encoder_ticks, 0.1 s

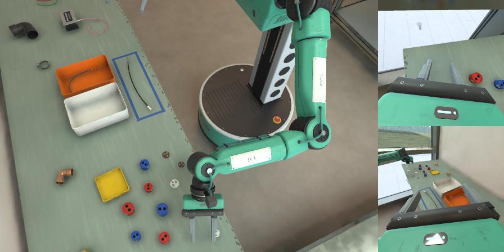R joints 41 33 -26 123 -115 58 -16, 591 -75 263, 53 80 -26, 84 -47 26, 110. L joints 32 54 -21 81 9 -83 -109, 647 704 47, 30 72 -63, 92 -38 0, 46. Torso joints 560. Camera 746 833 933, -20 -47 -86, -91 41 0
2512,2429,1749,3442,743,2704,1864,110,2417,2660,1810,2972,2147,1104,809,46,560

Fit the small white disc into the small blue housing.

2512,2429,1749,3443,742,2704,1865,110,2405,2672,1822,3015,2145,1038,839,46,560
